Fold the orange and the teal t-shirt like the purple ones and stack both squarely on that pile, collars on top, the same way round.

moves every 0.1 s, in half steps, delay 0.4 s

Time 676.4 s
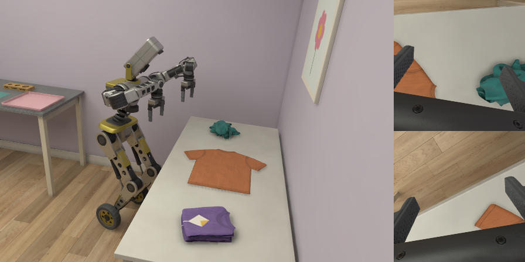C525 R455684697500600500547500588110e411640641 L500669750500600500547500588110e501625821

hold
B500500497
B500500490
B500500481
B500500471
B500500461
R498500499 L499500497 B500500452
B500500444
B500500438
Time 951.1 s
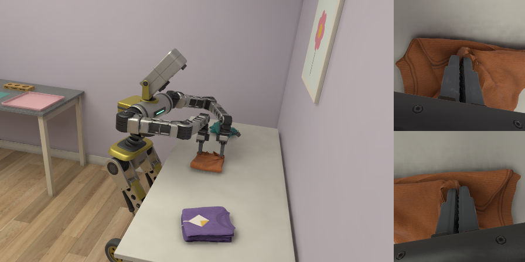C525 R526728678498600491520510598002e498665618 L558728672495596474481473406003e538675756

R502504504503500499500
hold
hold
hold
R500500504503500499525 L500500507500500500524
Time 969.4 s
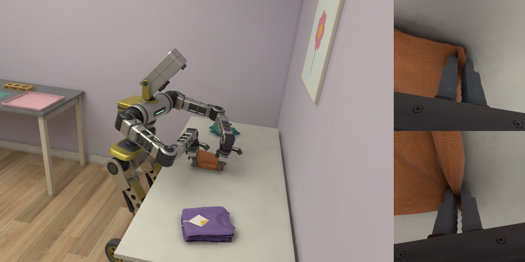C525 R519734649517598514484517403007e481680576 L553734643490598519482517403007e548672704

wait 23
R500498500 L500496500
R500490500 L500490500
R500482500499500502500 L502480501
R500474500 L503472499498498499500
R500466500 L501466498
R500460500497500501500 L500460500497498501500
R498454499 L500452500
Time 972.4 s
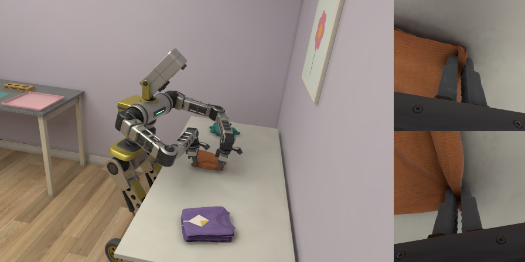C525 R519733649517598514484517403007e481680576 L553733644489598519482517403007e548672704

R500448500497500501500 L502448501497500501500
R500446500497500501500 L500448500497500501500
R501446503495500501500 L500446500495498501500
R501444503495500501500 L501444503495498501500
R501444505495500501500 L502444504495500501500e504466514
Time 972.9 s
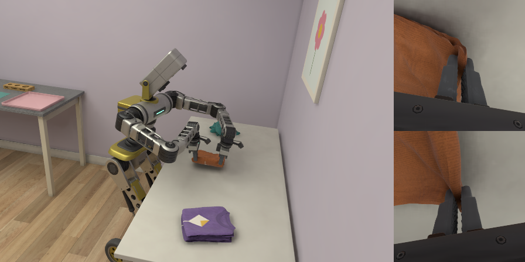C525 R519723649516598512483515403007e483674576 L554723644489598517483515403007e549667706

R500446507492500502500 L501446505495500501500
R501448510492500502500 L500448507493500500500e501464519
R502452513493500500500 L502452513493500500500
R503456515493500500500 L504454516493500500500
R507460527493500500500e517456538 L506460526492500502500
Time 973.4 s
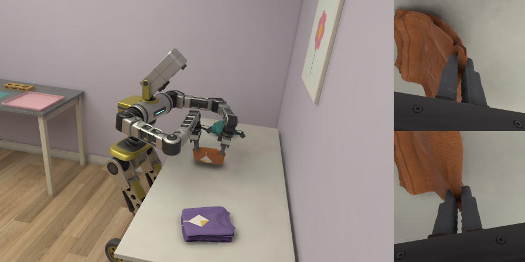C525 R519708650515599508483511402007e486665579 L554708644488598513484511402007e549660709

R509466540493498500500e518442545 L508466539494500503500e497470545
R510474547495498501500e517450551 L510472547495500501500e496472551
R509480549497500501500 L510478550
R510486554 L510486554
R510488554 L510488554
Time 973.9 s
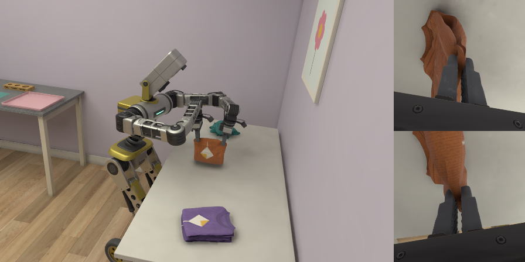C525 R520695654514599501483503402007e491655587 L555695648487599506484504401007e550653716

R507486543e507478543 L507486543
R506480529e499464530 L506480529
R505470519e497464521 L505468519500500500500e493478517
R504460514500500500500e496470519 L503458515e491464511
R501454510e491464516 L501454510e490458510
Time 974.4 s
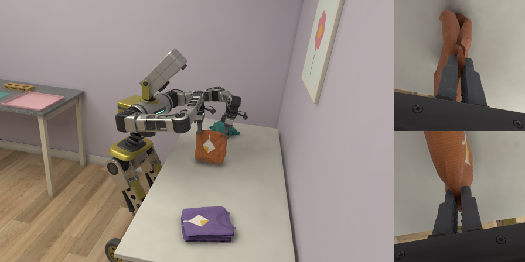C525 R523690668513599498483500401007e495647601 L558690662487599503483501401007e548649730

R500454507e488456514 L500454507e489460503
R501456505e487460511 L501456503e489460498
R501462503e488464509 L501462503e489464498
R500470500e488470505 L502470501e492476498
R501476498e489476503 L500478500e495486497
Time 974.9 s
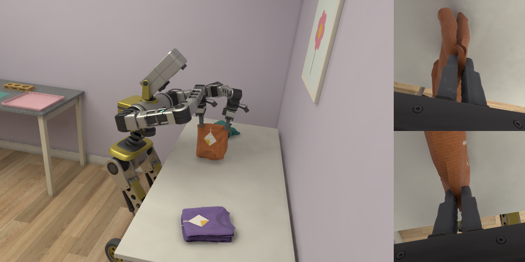C525 R524681674513599498483500401007e494637608 L559681668487599503484501401007e546643734

Re494486503 L500488500
R500496500
L500500500
hold
hold
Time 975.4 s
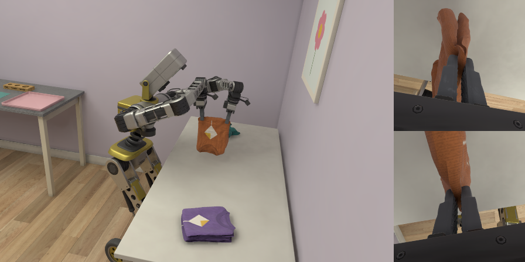C525 R524671675513599498483500401007e491628610 L559671669487599503484501401007e544635734

hold
hold
hold
hold
hold
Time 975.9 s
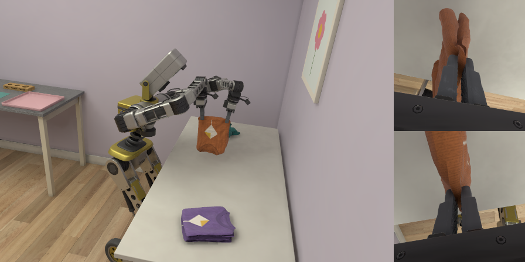C525 R524671675513599498483500401007e491628610 L559671669487599503484501401007e544634734

hold
hold
R500498496500498500500 L501498498500498500500
R499498490500494500500 L501496498500496500500
R499496486500490500500 L500494496500492500500
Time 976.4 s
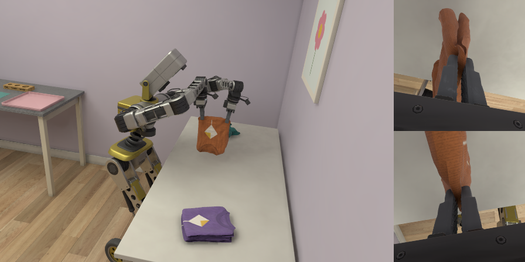C525 R524671675513599498483500401007e491628610 L559671669487599503484501401007e544634734

R498494483498488499500 L500494496497490501500
R500492477498486499500 L500494496497488501500
R500492472500482500500 L500492493500484500500
R498490467499480502500 L499490490500482500500
R499490462499478502500 L499490490500480500500
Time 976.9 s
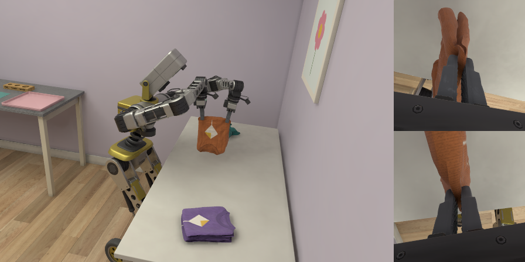C525 R524670672514599499488500401007e490628608 L559670668486599502488501401007e544634733

R500490461500476500500 L499490490500478500500
R501490459500474500500 L498490487500478500500
R502490457500474500500 L498490487497478501500
R503492458500474500500 L498492487497478501500
R504492456498476499500 L499492486498478499500
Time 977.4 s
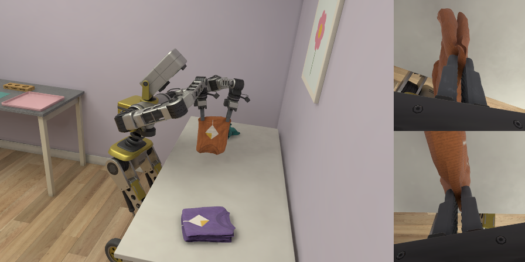C525 R524668664514599501506500400007e489628600 L559667666486599499504500400007e544633732

R503492455498476499500 L497492485498478499500
R504492456498474499500 L496492484498478499500
R505494455497474498500e483498469 L496494484497478498500
R506494453496476500500e476488470 L495494481497478498500
R508494454497476498500e479492472 L494494483497478498500
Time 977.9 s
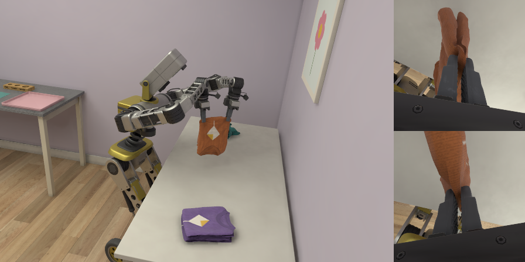C525 R525665652514599503530499405007e486631590 L558665662487599495524498403007e543631731

R510494455497474498500 L493496480497478498500
R510496455497474498500 L493496480497478498500
R510496455497476498500 L491496479497478498500
R510496455497476498500 L491496479497478498500
R510498455497474498500e481500477 L490498478497478498500
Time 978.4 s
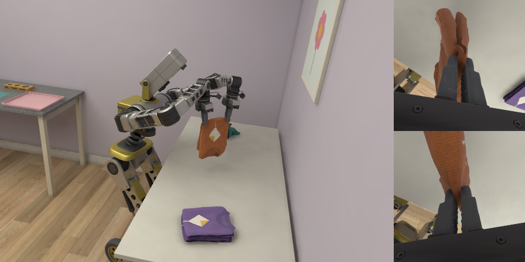C525 R526663639514599504551496414007e481631581 L557663658490599490544495410007e543629730

R509500457496474495500e475492476 L490500478497478498500
R511498458496476495500e478496478 L490500478496478495500
R511498458498476496500 L490500478497478494500
R511500458498474496500 L488500477499478495500
R511500458496474495500 L487498474498478496500
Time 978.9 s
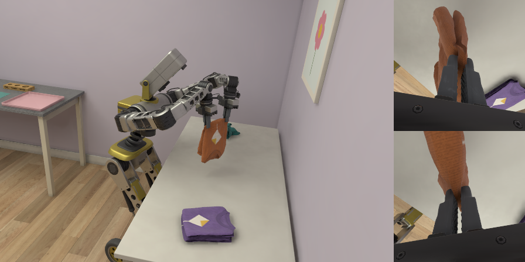C525 R529663627515599504570492429007e477633574 L554663652495599485561491421007e542627728

R511500460496476495500 L486498476496480495500
R509500464498478496500 L485500478496480495500
R509500468498480496500 L487500479498482496500
R508500470498482496500 L488500481498484496500
R507500476498484496500 L488500484498488496500
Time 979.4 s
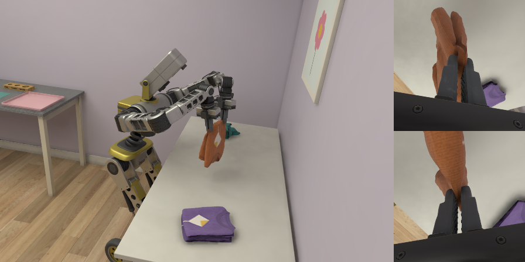C525 R532663615518598505584487447007e472634568 L551663645503598482575486436007e541625725

R507500481498486496500 L490500485499490497500
R506500485499490497500 L493500489498490499500
R504500489500494500500 L495500493498492499500
R500500496500496500500
hold
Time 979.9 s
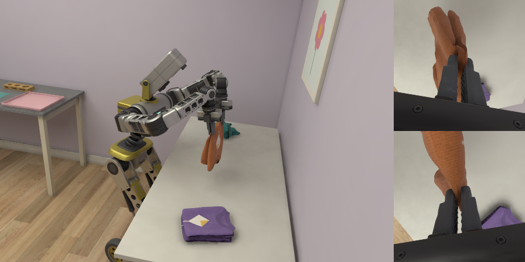C525 R534663607521598506591483463007e469637565 L547663640510598480583481448007e540622722

R500500500
hold
hold
hold
hold
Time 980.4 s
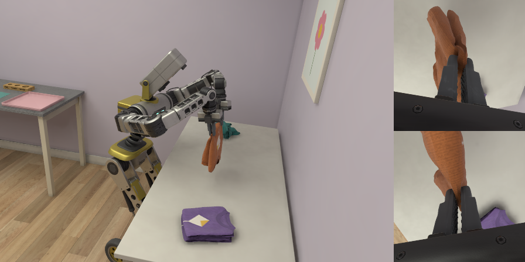C525 R534663605521597507593482467007e468637564 L546663638511597480585480451007e539621721

hold
B498500496
B492500487
B485500475
L497498498 B478501462
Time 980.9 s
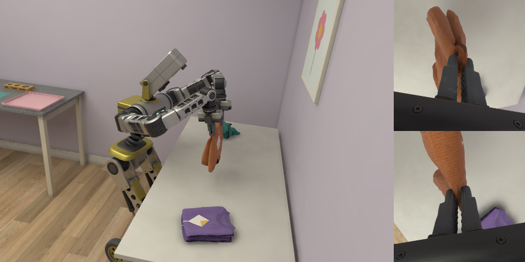C525 R535663605521598507593483467007e468637564 L546663639511597480585480451007e539621721

R497498498 B472501451
L498498499 B467502443
B462502436
B459503429
B457503425
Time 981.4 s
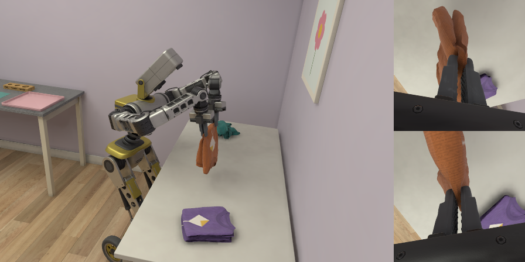C525 R522663601521598505589483458007e455637565 L536663632509597479580480444007e537621716

R498500499 L500500500 B456503424
L500500500500502500500 B456503424
R500498500500502500500 B457503426
B459503430
R502500501 B463502436
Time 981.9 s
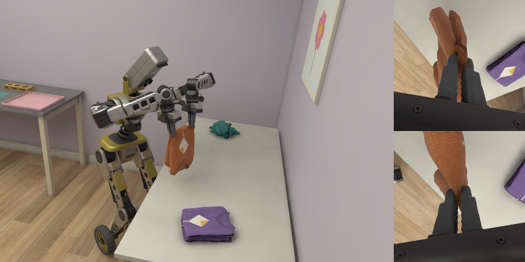C525 R481663594522597500576482437007e410637576 L504663621504597478563480425007e527621702

B468502444
B473501453
B479501464
R503500499 L502500501 B486501476
B493500488
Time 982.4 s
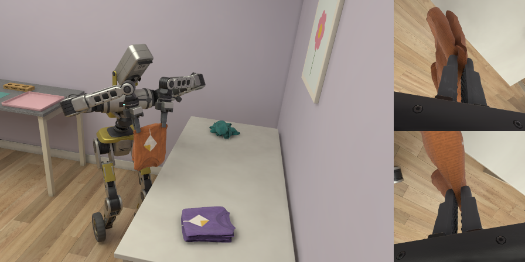C525 R440662599522597494556482419007e366637601 L469663619498597478541480411007e512621690

R504500500 L504502500 B500500493
B504500486
B508500472
R497500498 L497500498 B511499458
B513499446
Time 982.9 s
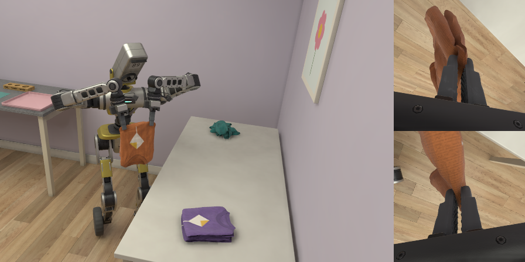C525 R426663603521597491547482414007e349637616 L456663620496597478531480407007e505621687

B515499437
B517499431
R498500499 B518499427
B518499427
B518499429
